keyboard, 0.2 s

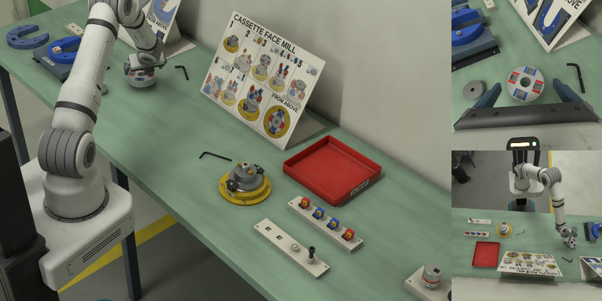R -276 1181 1881, -22 73 65, 94 -1 34, 110. Camera 1255, 0 64 77, 100 -1 0

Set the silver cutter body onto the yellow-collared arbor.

> a3 f12
